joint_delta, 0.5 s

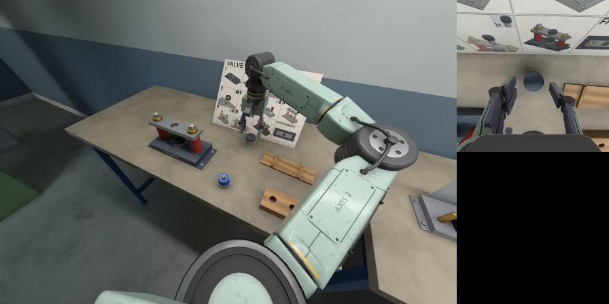R joints 47 104 -79 91 -76 100 -115, 755 7 76, 0 0 -100, -30 -95 0, 62. Torso joints 620. Base. Head 10 46. Camera 235 14 471, 69 12 -72, 17 -99 0

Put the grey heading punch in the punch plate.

R503492492508492491502500 B500500500
